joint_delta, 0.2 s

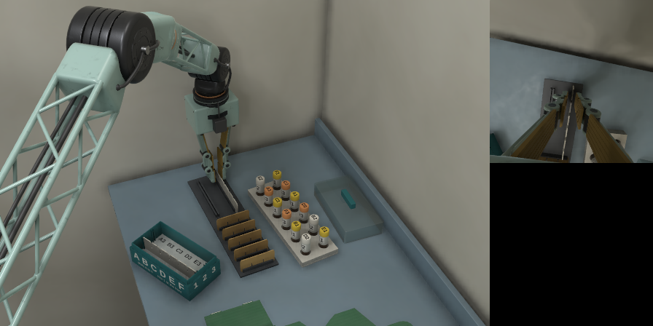R joints 40 63 66 0 52 -43, 791 -634 43, -1 1 -100, 6 -100 -1, 18. Torso joints 152. Base. Camera -511 -268 1165, 73 -25 -63, -35 -94 -3

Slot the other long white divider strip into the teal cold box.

R501498509502486500500 B500500500
